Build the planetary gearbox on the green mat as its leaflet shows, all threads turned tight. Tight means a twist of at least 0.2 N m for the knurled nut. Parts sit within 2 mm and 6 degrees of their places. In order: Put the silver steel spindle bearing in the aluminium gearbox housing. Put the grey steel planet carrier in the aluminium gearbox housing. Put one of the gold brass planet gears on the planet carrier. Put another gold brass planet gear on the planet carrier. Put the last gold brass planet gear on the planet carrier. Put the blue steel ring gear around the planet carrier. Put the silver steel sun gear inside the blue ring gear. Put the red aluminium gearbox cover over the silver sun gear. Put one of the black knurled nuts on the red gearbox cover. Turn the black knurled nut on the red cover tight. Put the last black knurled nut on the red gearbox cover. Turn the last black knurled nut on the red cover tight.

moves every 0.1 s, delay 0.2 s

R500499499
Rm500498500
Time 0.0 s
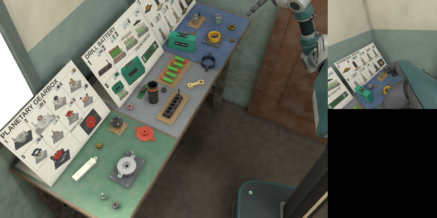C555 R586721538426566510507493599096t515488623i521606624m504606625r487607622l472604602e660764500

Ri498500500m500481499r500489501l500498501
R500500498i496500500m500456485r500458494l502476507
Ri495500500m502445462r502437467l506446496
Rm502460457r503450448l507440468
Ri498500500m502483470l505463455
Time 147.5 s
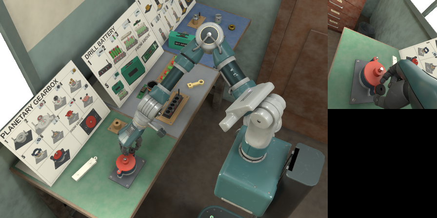C555 R467797410500600500417500445015t515525624i515568625m506543574r490540566l479539559e541708471

R500500499500502500500i500495500
R500500499500503500500t500505499i500496499
R501500499500506500500t500510498i501493497m500500497r500500498l500500498
R501500499500512500500t501511498i502491497r500500497l501500497
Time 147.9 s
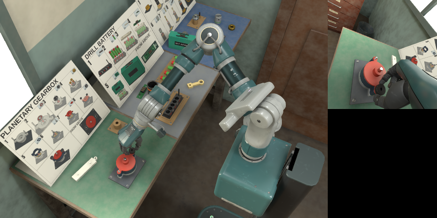C555 R467797410500600500415500447013t515525624i515564626m506543574r490540566l479539559e541711473

R502500499500522499500t501511498i501490497m500500497r500500497e498515505
R501500499500532499500i501489497m500500497r500500497l501501497e495524507
R500500499500539500500i501488497m500500497r500500497
R500500499501545500500t502511497i502485496m500500497l500500498
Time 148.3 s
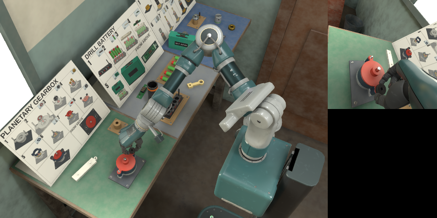C555 R467797410501600500405501469010t514529624i515564625m507544571r490540563l479539556e541712474

R501500498500550500500t501513496i502484495m500500497r500501497l500500498
R501500499500553500500t501514496i503483494m500500497l500501498
R501500499500553500500t501515496i503482494m500500497r500501497l500501498e463500466
R502500498501553500500m500500497l500501498
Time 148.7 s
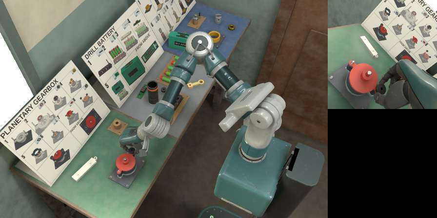C555 R467797410500600500404500527010t515529624i515564626m507544567r490540560l479540554e532717469

R502500498500553499500m500501498r500501498
R502500498500553499500t502515495i503483494m500501498l500501499
R503500498500553499500
R503500497500553499500e481505472
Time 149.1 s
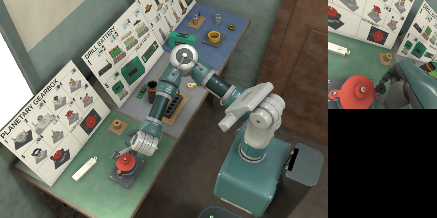C555 R467797410499600500460500591010t515529624i516564626m507544564r490542557l478541551e518719456

R502500497499553499500e485495471
R502500497499553499500e489495476
R501500497498553499500
R501500497498552500500
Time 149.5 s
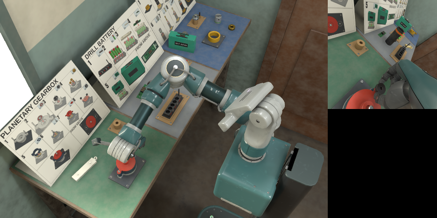C555 R467797410499600501536499593010t516529624i517564626m507545563r490542556l478542551e510720444

R501500496498552500500
R501500496499553500500
R500500496498553500500e503510511
R500500496498553500500
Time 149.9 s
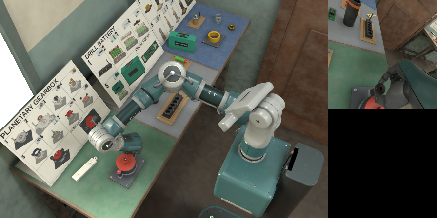C555 R467797410500600501591500541010t517529624i517563625m507545563r490542556l478542551e508725441

R500500497498554501500
R499500497498554501500
R499499497498553501500
R499499497499553501500
